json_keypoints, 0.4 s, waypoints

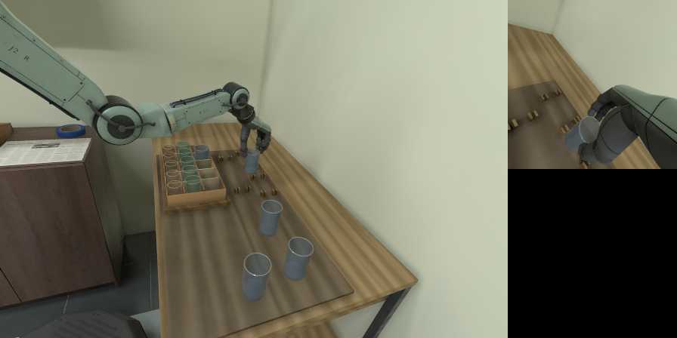R 687 -391 906, 0 0 -100, 87 -49 0, 57, tips 19 18 149, 31 94 150, 8 94 150, -13 49 80. Base. Camera -159 -619 1331, 84 21 -50, 30 -95 10
{"arm": {"points": [687.1, -391.0, 1026.1, 653.2, -372.0, 906.2, 720.4, -410.0, 906.0], "thumb": [19.2, 17.7, 148.5], "index": [30.9, 94.3, 150.2], "middle": [7.8, 93.5, 150.2], "ring": [-13.4, 48.5, 79.7]}, "base": [0.0, 0.0, 0.000]}

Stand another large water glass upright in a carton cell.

{"arm": {"points": [686.3, -390.0, 1023.4, 655.7, -372.9, 903.2, 717.7, -407.6, 903.5], "thumb": [19.1, 19.7, 148.5], "index": [31.0, 87.6, 150.2], "middle": [7.8, 90.1, 149.5], "ring": [-13.3, 48.5, 79.8]}, "base": [0.1, 0.0, 0.000]}
